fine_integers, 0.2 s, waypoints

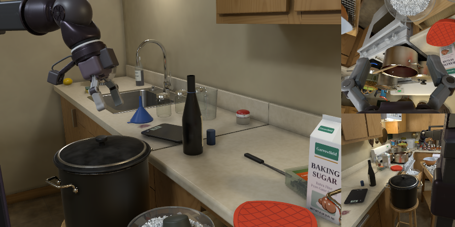R 757 406 1257, 35 20 -92, -74 66 -14, 70. Camera 1425 186 1428, -86 44 -26, 47 88 -4
75730,40597,125713,-11431,24781,458,6983

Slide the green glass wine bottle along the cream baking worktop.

71359,44554,127801,-13887,20862,43,6985
